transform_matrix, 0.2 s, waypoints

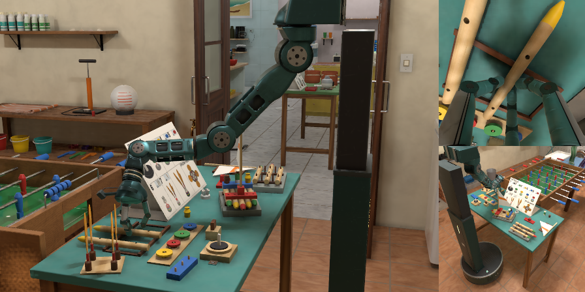R 539 239 31, 0 0 -100, -2 -100 0, 20, tips 0 -25 153, 14 8 150, -13 8 151. Base. Camera -168 1637 668, 28 -93 -23, -96 -29 -1
matrix: 1.000 -0.016 -0.004 0.539 -0.016 -1.000 0.004 0.239 -0.004 -0.004 -1.000 0.031; gripper: 0.020; thumb: 0.000 -0.025 0.153; index: 0.014 0.008 0.150; middle: -0.013 0.008 0.151
base: 0.000 0.000 0.000

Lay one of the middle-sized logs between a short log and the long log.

matrix: 1.000 -0.016 -0.004 0.539 -0.016 -1.000 0.005 0.239 -0.004 -0.005 -1.000 0.036; gripper: 0.006; thumb: 0.000 -0.011 0.147; index: 0.006 0.004 0.146; middle: -0.003 0.002 0.145
